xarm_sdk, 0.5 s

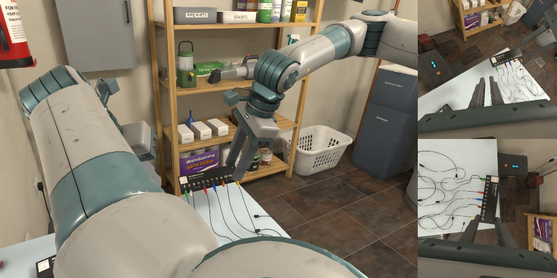R 630 -292 928, 28 -2 -96, 55 -82 18, 44. L 766 -121 968, -8 -55 -83, -92 -27 27, 14. Camera 516 259 1293, 28 -85 -45, -95 -32 2
right.set_servo_cartesian([630.4, -292.3, 927.9, 169.5, -12.3, 36.1])
right.set_gripper_position(294)
left.set_servo_cartesian([766.1, -121.1, 967.9, 162.1, -28.8, -64.8])
left.set_gripper_position(93)

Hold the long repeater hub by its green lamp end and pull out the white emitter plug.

right.set_servo_cartesian([638.5, -315.2, 855.3, 179.3, -19.9, 38.6])
right.set_gripper_position(228)
left.set_servo_cartesian([770.4, -116.5, 969.6, 162.3, -28.8, -64.9])
